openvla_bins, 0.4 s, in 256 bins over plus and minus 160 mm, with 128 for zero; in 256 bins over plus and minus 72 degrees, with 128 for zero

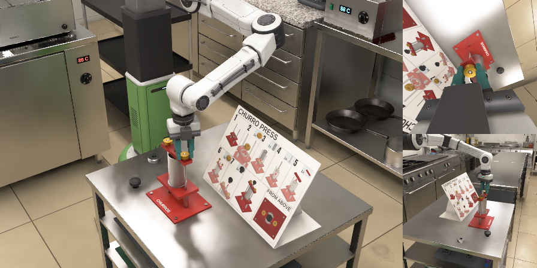R -53 62 1602, 1 85 53, -97 13 -19, 28. Base. Camera 1949, -1 -85 -53

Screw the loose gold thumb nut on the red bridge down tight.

128 128 128 129 196 171 46 128 128 128
